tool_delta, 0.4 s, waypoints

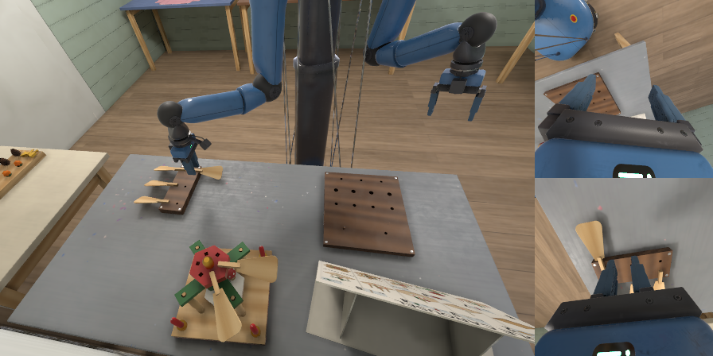R -314 620 600, -3 100 0, -14 -1 -99, 27. L 522 488 645, 9 98 -17, 78 -18 -60, 94. Base. Camera 721, -6 76 65, 100 8 0

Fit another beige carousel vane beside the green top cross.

R458433548501500502500 L500500500 B500500500
